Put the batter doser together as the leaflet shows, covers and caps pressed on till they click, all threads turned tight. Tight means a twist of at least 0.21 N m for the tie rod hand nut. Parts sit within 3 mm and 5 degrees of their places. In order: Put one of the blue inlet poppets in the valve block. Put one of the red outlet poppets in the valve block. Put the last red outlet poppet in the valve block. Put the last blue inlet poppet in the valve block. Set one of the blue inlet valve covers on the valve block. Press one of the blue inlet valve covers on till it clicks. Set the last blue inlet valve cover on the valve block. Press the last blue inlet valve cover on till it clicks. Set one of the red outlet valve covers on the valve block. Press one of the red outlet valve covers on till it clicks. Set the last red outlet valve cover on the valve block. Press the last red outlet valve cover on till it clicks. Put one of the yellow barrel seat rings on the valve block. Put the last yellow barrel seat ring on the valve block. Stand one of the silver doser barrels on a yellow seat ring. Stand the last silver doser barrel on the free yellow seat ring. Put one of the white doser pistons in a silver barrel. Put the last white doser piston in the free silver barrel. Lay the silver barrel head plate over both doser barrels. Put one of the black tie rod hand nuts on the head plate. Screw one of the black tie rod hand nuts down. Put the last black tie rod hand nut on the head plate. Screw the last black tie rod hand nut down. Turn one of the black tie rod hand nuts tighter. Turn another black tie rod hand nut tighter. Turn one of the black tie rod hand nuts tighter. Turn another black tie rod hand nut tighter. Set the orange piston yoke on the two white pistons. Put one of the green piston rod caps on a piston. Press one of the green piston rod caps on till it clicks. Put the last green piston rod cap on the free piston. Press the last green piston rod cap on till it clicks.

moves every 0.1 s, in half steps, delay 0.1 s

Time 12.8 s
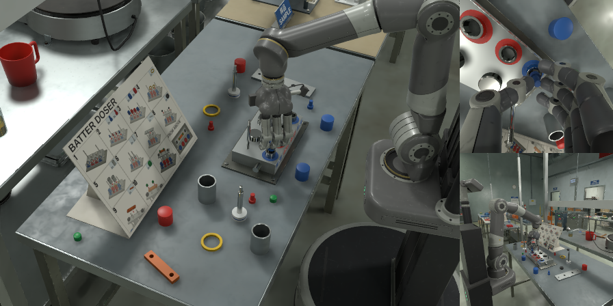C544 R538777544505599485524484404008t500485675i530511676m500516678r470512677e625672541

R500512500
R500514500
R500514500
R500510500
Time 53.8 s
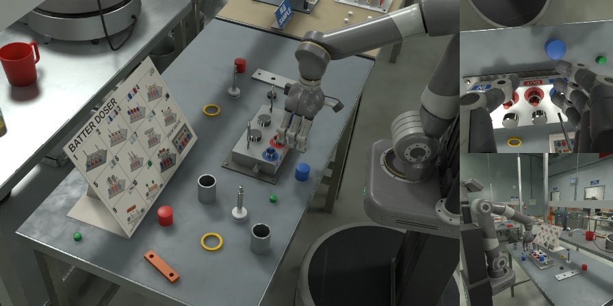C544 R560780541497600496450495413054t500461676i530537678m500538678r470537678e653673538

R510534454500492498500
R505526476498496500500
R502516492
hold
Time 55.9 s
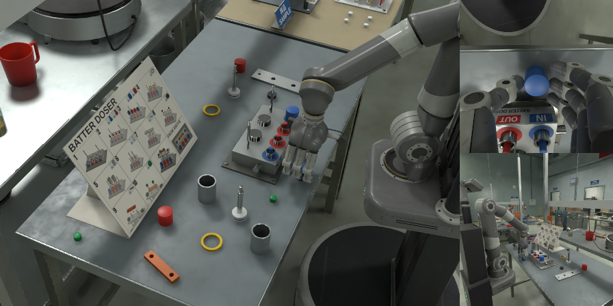C544 R561794535498600495453495412038t500469676i530530678m500530678r470531678e647672538

Rm500494499
Rt500508498i500496499m500492498r500496499
Rm500490498
Ri500498500r500498500
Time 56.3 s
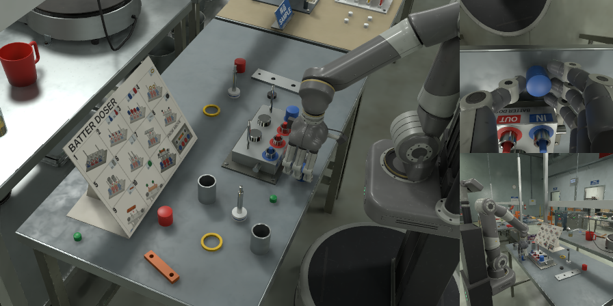C544 R561794535498600495453495412035t500473675i530524677m500531679r470524677e647672538

R500498500r500498500
R500486500
R498472502500502500500
R492454504500508500500
R484438507498514500500t500507498i500499500m500489497
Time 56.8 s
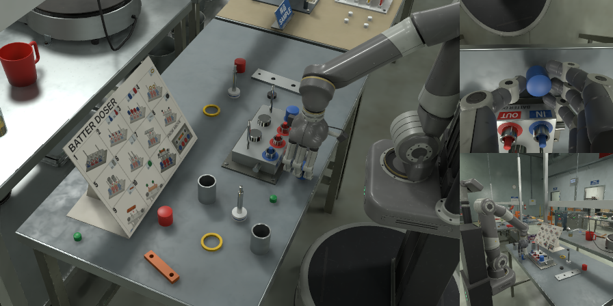C544 R561790535497600495452495412035t500473675i530523677m500531679r470523677e650672538

R469430513498522502500
R453430520498526502500
R439438525498528500500
R433450527498528500500
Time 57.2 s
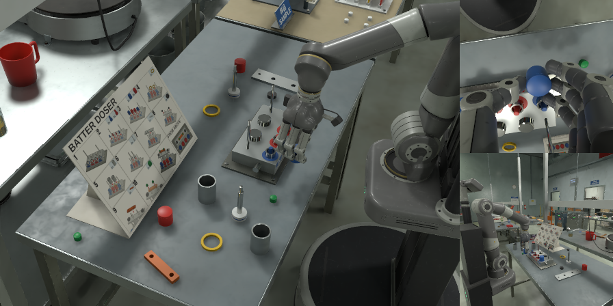C544 R553774538495600494438492422035t500473675i530522677m500531679r470523677e648672538

R435472525498522502500
R445492522498516502500
R465512514500510502500
R484522505500506502500
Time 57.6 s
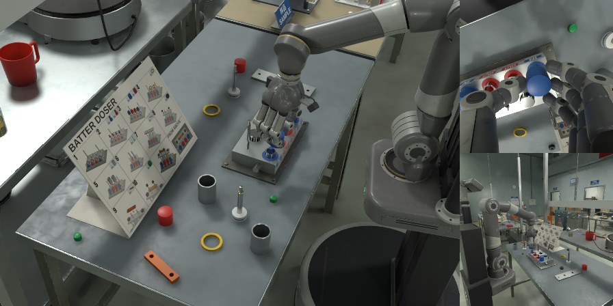C544 R540769543494600494426491433035t500473675i530522677m500531679r470523677e637671539

R498516500
hold
hold
Rt500506499
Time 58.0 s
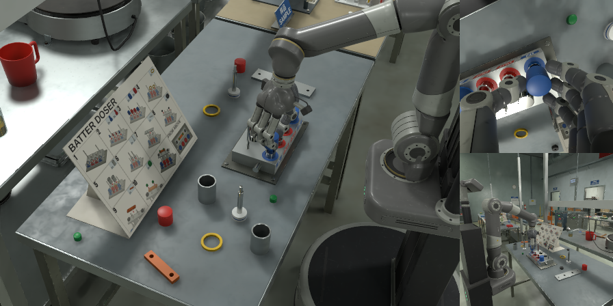C544 R539772544493600494425491434035t500473675i530522677m500531679r470523677e637671539

hold
R502504500
R502508500500500502500
R502512500m500491498
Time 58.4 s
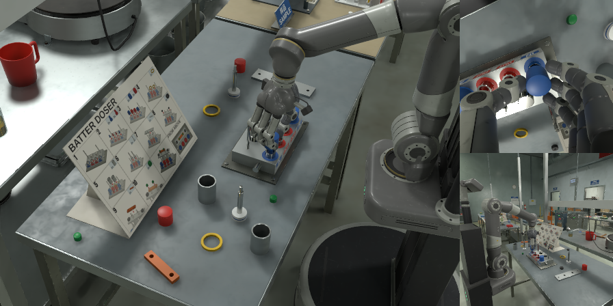C544 R539773544493600494425490434035t500473676i530522677m500531678r470523677e637671539

R502516500t500505499i500501500
R500518500m500492498r500501500
R500516500t500504499
R500514500
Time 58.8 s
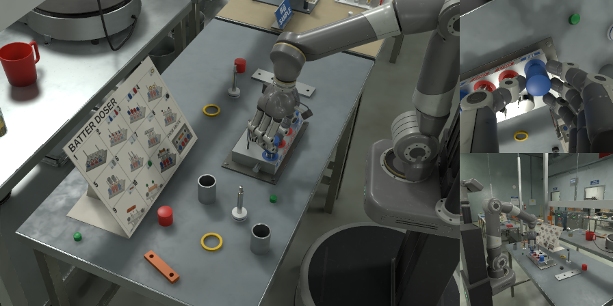C544 R539776544492600494425490434035t500473676i530523677m500531678r470523677e636671539

R500514500t500504499i500501500m500491498
R500514500
R500514500
R500512500
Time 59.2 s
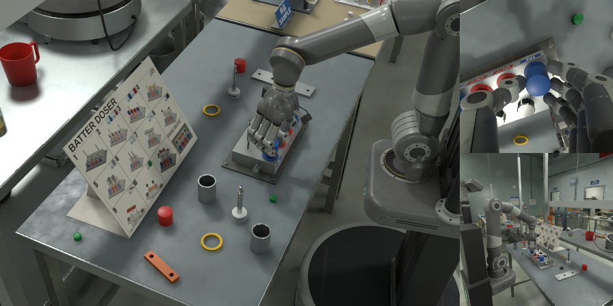C544 R539779544492600494425490434035t500472676i530523677m500530678r470524677e634671539

R500510500
hold
hold
hold
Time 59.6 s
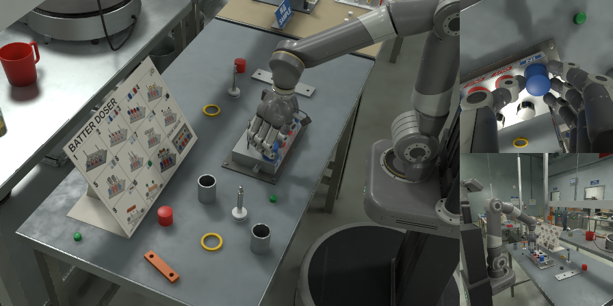C544 R539781544492600494425490434035t500472676i530524677m500530678r470524677e634672539

Rt500503499m500495499
Rt500501500m500499500
Rt500498500i500502500m500502500r500502500
Rt500497500i500503500m500503500r500503500
Rt500496500i500505500m500504500r500505500
Rt500491500i500509501m500507500r500509501
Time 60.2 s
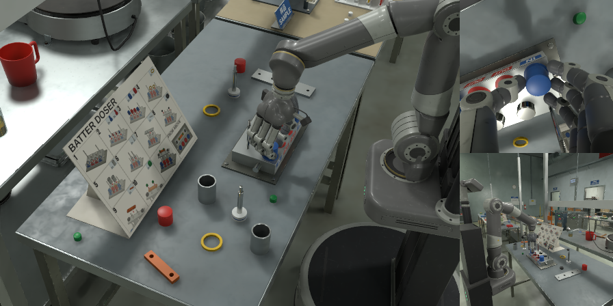C544 R539781544492600494425490434040t500470676i530525677m500533679r470526677e634672539

Ri500508501m500505500
Rt500494500i500507501m500501500r500507501
Rm500498499
hold
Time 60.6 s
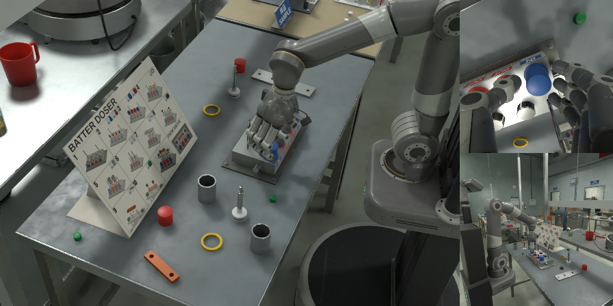C544 R539781544492600494425490434052t500463676i530534678m500538679r470534678e634672539

R500490500
R500472500
R496462496
R488464491
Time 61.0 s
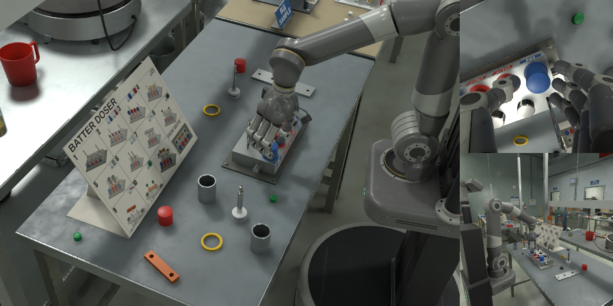C544 R539777544492599494425490434050t500462676i530535678m500536678r470535678e636671539

R473478479
R460492466
R465504470
R483510487
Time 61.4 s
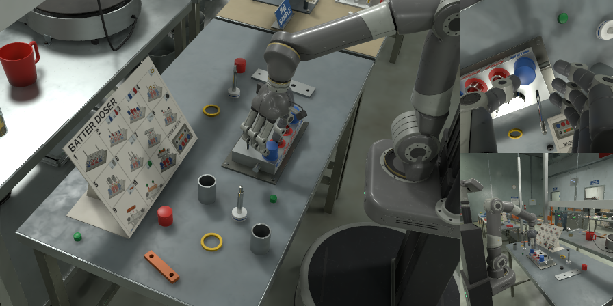C544 R532773538492600494425490434050t500462676i530535678m500536678r470535678e630672539

R498514498
R500524500
R500532500
R500538498
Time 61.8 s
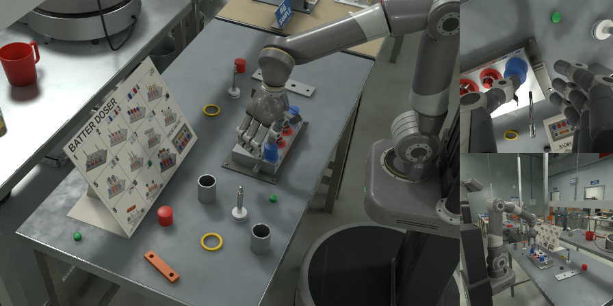C544 R531774537493600495425491434049t500463675i530535678m500535678r470535678e628672539

R498540498
hold
R498538496t500497503
hold
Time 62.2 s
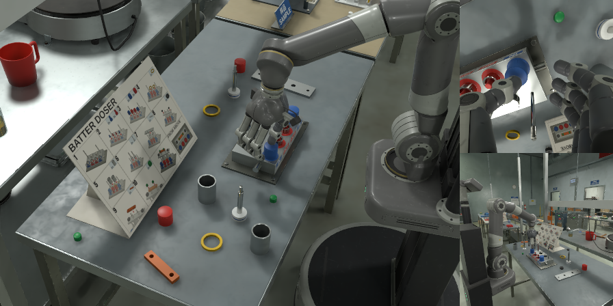C544 R532775538495600497425494435048t500464674i530535678m500535678r470535678e627672539

Rt500496504
R498530496
R498518496t500495505
R498506498
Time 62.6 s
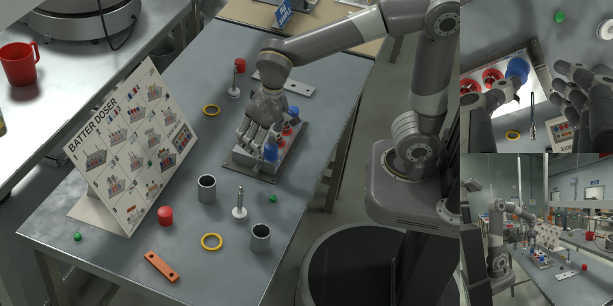C544 R531775537495600497425495434049t500464675i530535678m500535678r470535678e627672539

R500496500t500496504
R500486500t500494502i500503500m500502500r500502500
R498472498
R479466487498498502500t500499498r500502500
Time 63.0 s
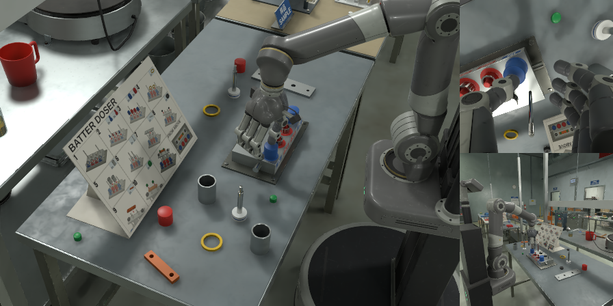C544 R531772537493600495425491434054t500459679i530536678m500536678r470536678e630672539

R453472468500496500500t500502497
R430486453500494500500
R419498444500492500500
R415506440500490500500
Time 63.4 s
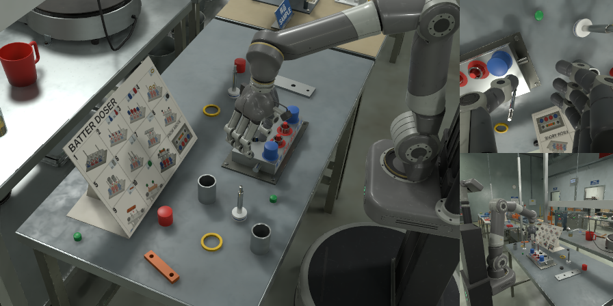C544 R519767529493600494428491432054t500460676i530538678m500537678r470537678e617674539

R413512440500490500500
R413516440500490500500
R413518440502488500500
R413520440502488500500
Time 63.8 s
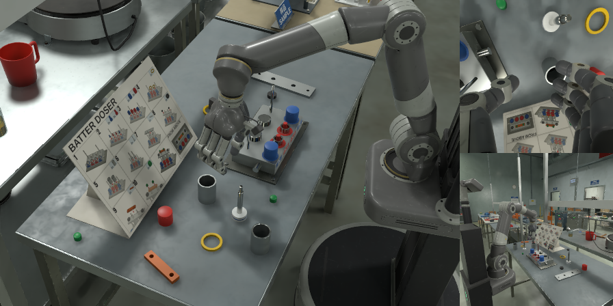C544 R500770515495600495433493426054t500460676i530538678m500537678r470537678e595681537

R413522440500488500500
R415526442500488500500
R417530444500490502500
R421534445500492502500
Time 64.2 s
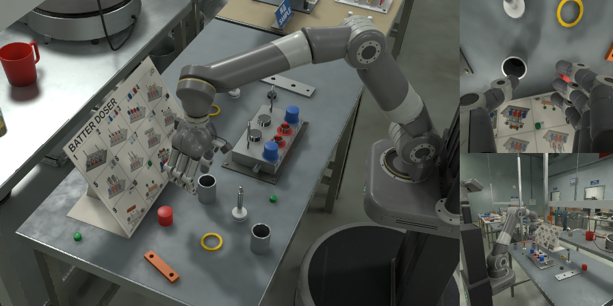C544 R481775502498600495440495420054t500460676i530538678m500537678r470537678e575694531

R430538453500492502500
R446540464500494502500
R467536479
R486524493500498502500
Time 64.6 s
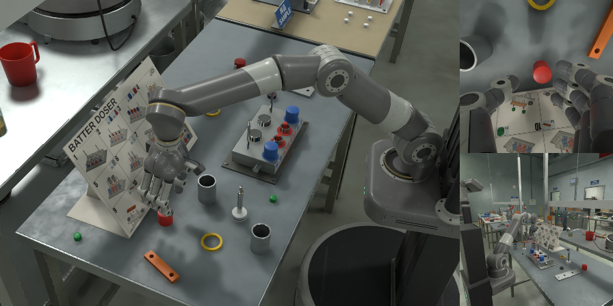C544 R467783492498600496444495417054t500460676i530538678m500537678r470537678e562708525

R494510500
hold
hold
hold
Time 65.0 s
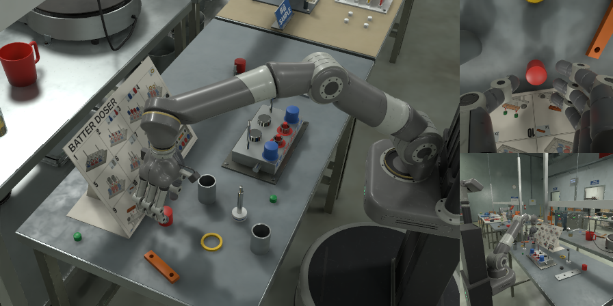C544 R466786492497600496445495417054t500460676i530538678m500537678r470537678e562708525

R502512500
R502528500
R502530500
R500526500
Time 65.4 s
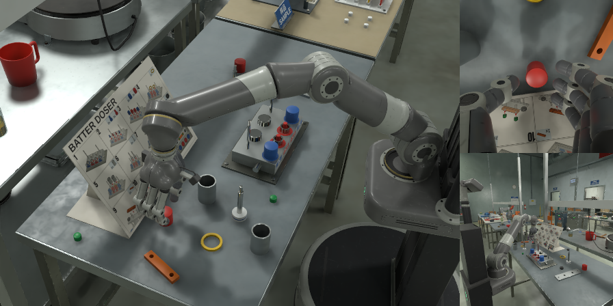C544 R466790492497600496445495417054t500460676i530538678m500537678r470537678e562709525

R500520500
R500518500
hold
hold
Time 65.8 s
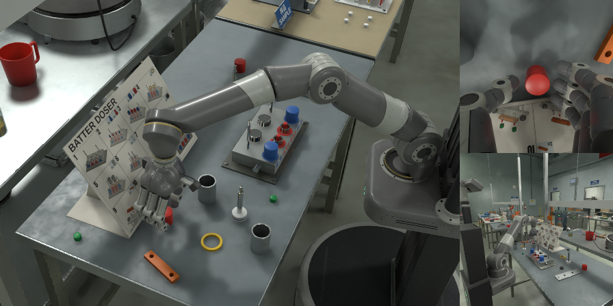C544 R466794492497600496445495417054t500460676i530538678m500537678r470537678e561709525

hold
Rt500508500i500492500m500492500r500491500
Rt500512500i500488500m500488500r500488500
Rt500504500i500497500m500498500r500498500
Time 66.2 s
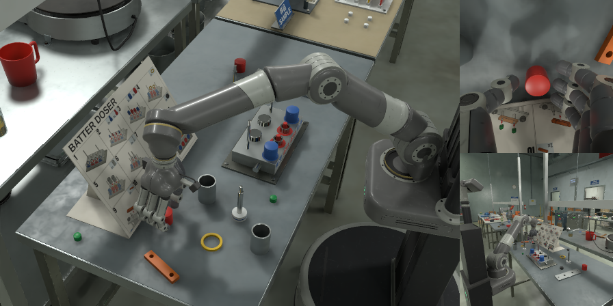C544 R466794492497600496445495417049t500463676i530535678m500534678r470534678e561709525

Rt500504500i500498500m500499500r500498500
Rt500507498i500497499m500497499r500497499
Rt500511498i500493499m500493499r500493499
Rt500510498i500494499
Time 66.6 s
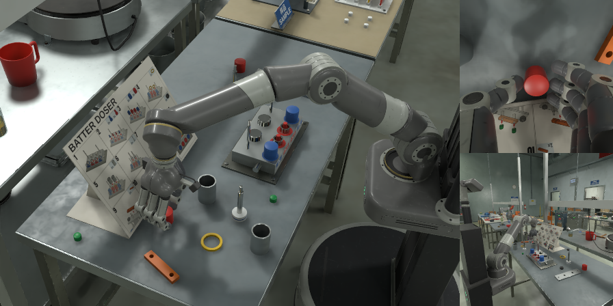C544 R466794492497600496445495417037t500470675i530529678m500530678r470529678e561709525

Ri500496499m500493499r500496499
Rt500507498i500497499m500491498r500496499
Rm500490498
Ri500498500
hold
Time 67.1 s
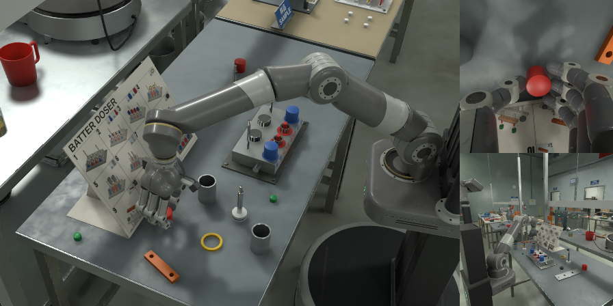C544 R466794492497600496445495417035t500473675i530523677m500531678r470522677e561709525

Rm500490498
R500492502500502500500
R502478502500504500500
R508456506500506500500
R519438515500512500500
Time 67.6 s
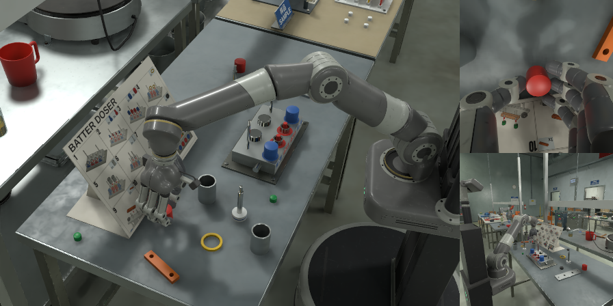C544 R467789492497600496442495418035t500473675i530522677m500531678r470522677e563707525

R533428529500520500500
R550428540500524500500
R560434547500528500500
R566440553498532500500
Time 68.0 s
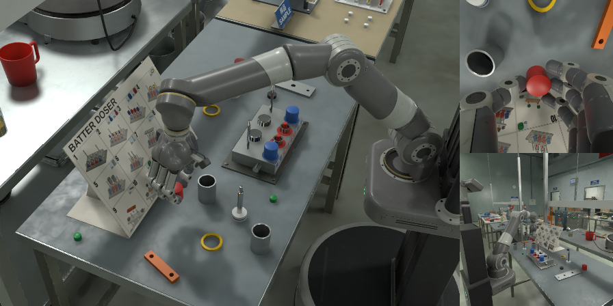C544 R477773500495600496429494430035t500473675i530522677m500531678r470522677e575694529

R569448557498534500500
R573454559500534498500
R573460559500536498500
R575462561500538498500
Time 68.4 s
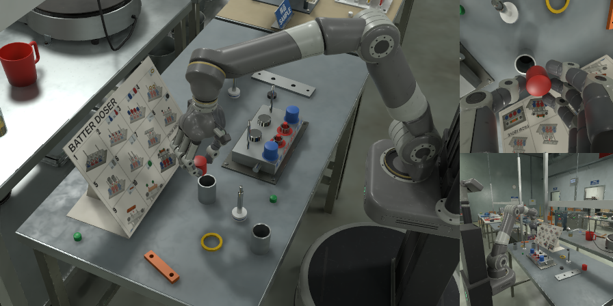C544 R495762515493600496411492455035t500473675i530522677m500531678r470522677e594682535

R577464563500540498500
R575468563500540500500
R575470561500540500500
R577472563500540498500
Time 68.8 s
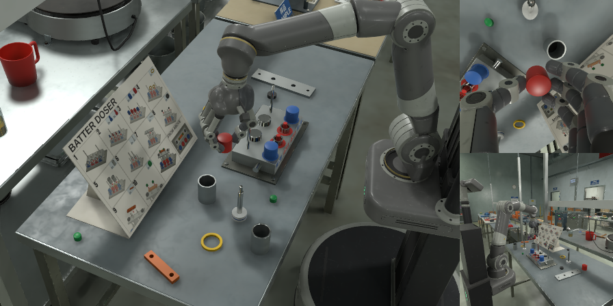C544 R510755527491600498402491481035t500473675i530522677m500531678r470522677e613674538

R579478565502540498500i500499500m500489497r500499500
R579484565502538498500
R579492563500536498500
R579502565500534500500
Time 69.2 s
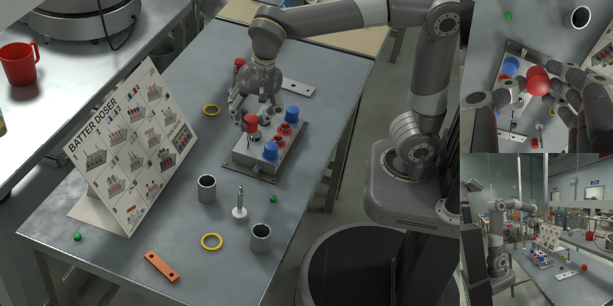C544 R527752542491600500401491511035t500473675i530522677m500531678r470521677e632672540

R575520563502532500500
R569540557502530498500
R554560544500526498500
R535572530500522498500
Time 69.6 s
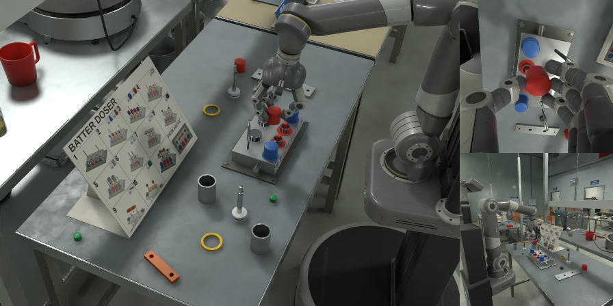C544 R543762555491600502407491535035t500473675i530522677m500531678r470521677e645672540

R519566517502516498500
R508550506502510500500
R504528502500506500500
R502510500
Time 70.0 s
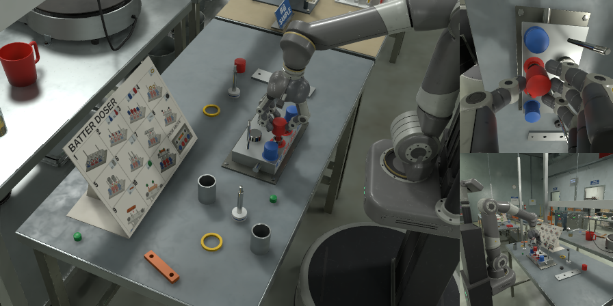C544 R545772556492600503410491542035t500473675i530522677m500531678r470521677e644672540

R498502500
hold
hold
R500502500
R502506500
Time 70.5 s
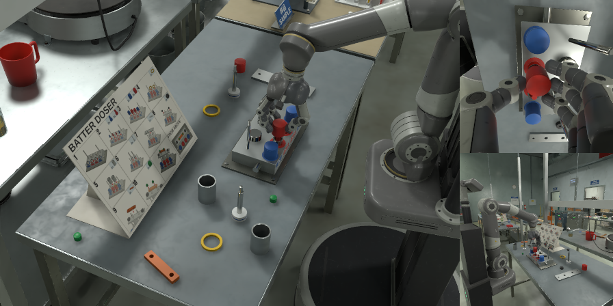C544 R545772556492600503410491542035t500473675i530522677m500531678r470521677e643672540

R502512500
R500516500
R500518500
R500516500
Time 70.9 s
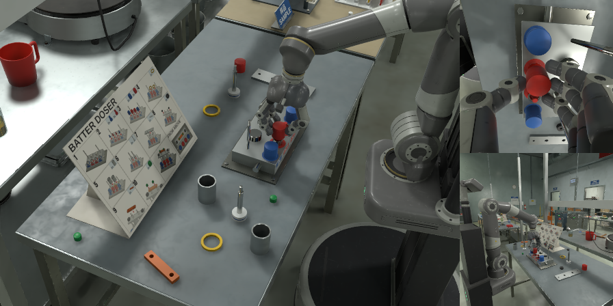C544 R545776556492600503409492542035t500473675i530522677m500531678r470521677e642672540

R500514500
R500514500
R500514500
R500514500
